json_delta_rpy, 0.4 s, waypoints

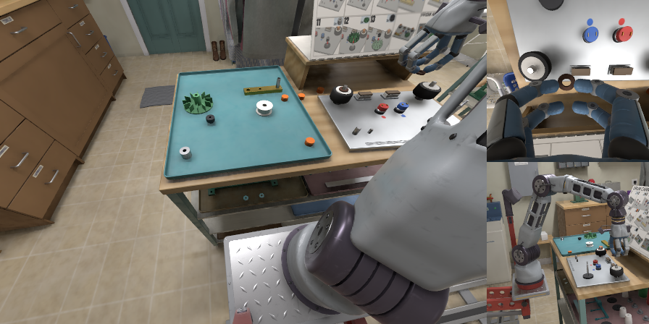R 728 -389 87, -1 1 -100, 6 100 1, 20, tips 18 -19 131, 18 16 131, -18 14 130, -18 -14 130. Base. Camera 318 179 317, 57 -9 -81, -16 -99 0

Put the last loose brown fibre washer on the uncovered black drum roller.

{"arm": {"position": {"x": -0.8, "y": -58.7, "z": -2.2}, "rotation": {"roll": -0.1, "pitch": -0.5, "yaw": -0.5}, "grip": 0.13, "thumb": {"thumb_x": 0.0, "thumb_y": 1.5, "thumb_z": -0.8}, "index": {"index_x": 0.0, "index_y": -2.8, "index_z": -1.1}, "middle": {"middle_x": 0.0, "middle_y": 0.2, "middle_z": 0.1}, "ring": {"ring_x": 0.0, "ring_y": -0.2, "ring_z": 0.1}}}
